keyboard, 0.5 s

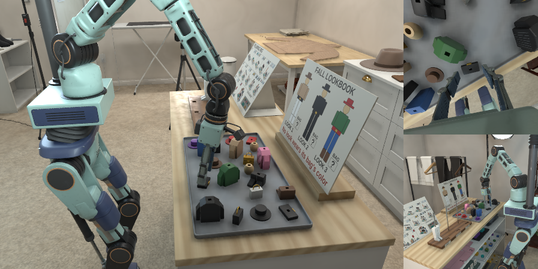R 1 534 804, -17 98 5, -26 0 -97, 66. Base. Camera 586, -1 45 89, 100 2 0

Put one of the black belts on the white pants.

> d1 f21 s1 x22
